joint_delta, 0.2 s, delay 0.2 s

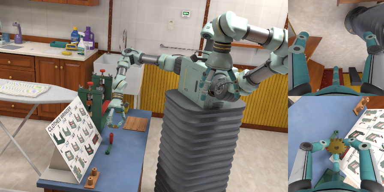R joints 92 52 -118 117 -116 35 -108, 477 -146 135, 26 51 -82, 96 -23 16, 37, tips 0 -25 145, 24 14 145, -23 14 145. L joints 14 130 13 109 -87 125 -111, 272 410 527, 0 0 -100, 0 -100 0, 142, tips 0 82 147, 71 -41 147, -71 -41 147. Torso joints 429. Base. Camera 881 1186 840, -37 -86 -35, -93 36 9

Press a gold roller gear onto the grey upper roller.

R501509498505503497494485t500530483i465477474m535479475 L504503507508505501509500 B477456500
